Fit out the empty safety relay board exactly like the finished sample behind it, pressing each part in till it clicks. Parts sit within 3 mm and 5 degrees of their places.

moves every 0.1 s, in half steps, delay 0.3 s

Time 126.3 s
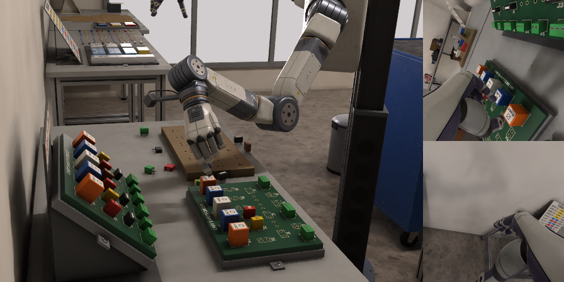C520 R463555733500600500401500517096t515488623i521606624m504606625r487607622l472604602e538513795 L499613523539592495504503600015t515474624i515432625m506456574r490460566l479461559e546602590

L410504602493530463500
L412510601491530463500
L417518599488530465500
L424532592488528467500
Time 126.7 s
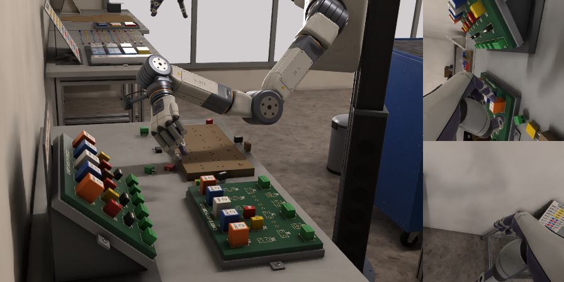C520 R463555733500600500401500517096t515488623i521606624m504606625r487607622l472604602e538513795 L482614542560578483526502597015t515474624i515432625m506456574r490460566l479461559e536600597

L439546576489524475500
L454554556492518483500
L472558534495512489500
L486550516
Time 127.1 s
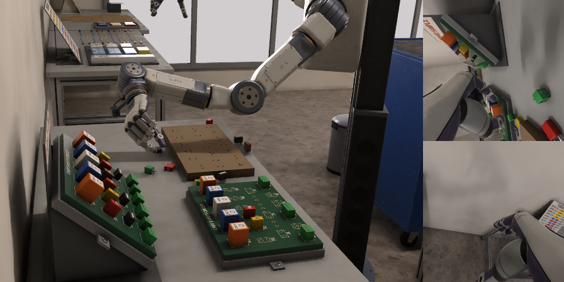C520 R463555733500600500401500517096t515488623i521606624m504606625r487607622l472604602e538513795 L467617560571561465544501590015t515474624i515432625m506456574r490460566l479461559e526597608

L495540507500502498500
L498524502
hold
hold
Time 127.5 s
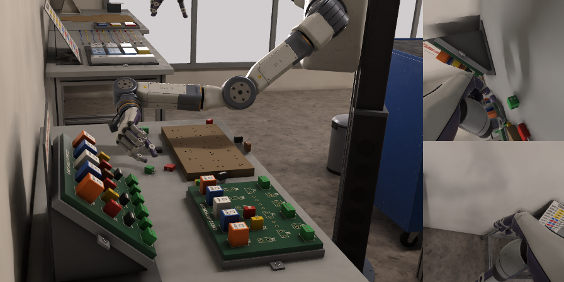C520 R463555733500600500401500517096t515488623i521606624m504606625r487607622l472604602e538513795 L462627566573554458550500587015t515474624i515432625m506456574r490460566l479461559e521596615

hold
L500510500500502502500
L500518500500504502500
L500524500
L498524498
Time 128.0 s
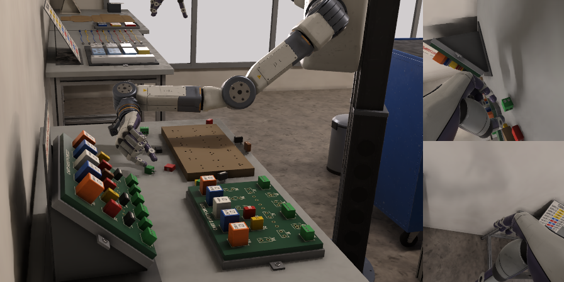C520 R463555733500600500401500517096t515488623i521606624m504606625r487607622l472604602e538513795 L462629566573554457550500586015t515474624i515432625m506456574r490460566l479461559e521596616

L498520500
L500514500
hold
hold
